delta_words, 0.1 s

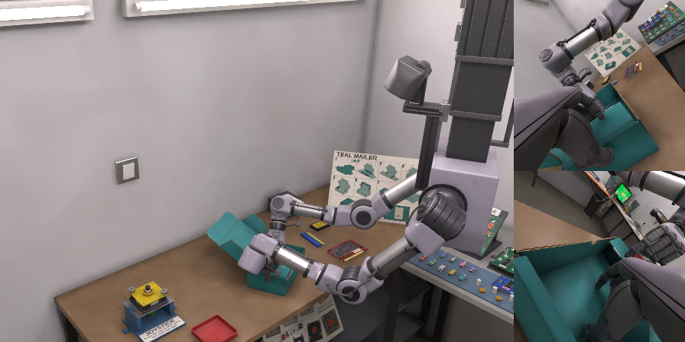R 92 1102 1605, -14 99 -2, -3 -2 -100, 39, tips 16 8 123, 24 82 125, 5 44 73, -11 40 65, -27 38 58. L 73 1044 1482, 11 94 32, -32 34 -88, 30, tips 15 -16 124, 23 -79 126, 5 -43 74, -11 -40 66, -27 -38 60. Base. Camera 1119, 1 40 92, 100 -2 0

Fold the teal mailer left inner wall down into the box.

R right 6 down 17 near 2 tipaway 0 open 1t499500500i500502500m500500500r500500500l500500500 L right 2 down 2 near 2 tipaway 0 close 2t500499500i500501500m500500500r500500500l500500500
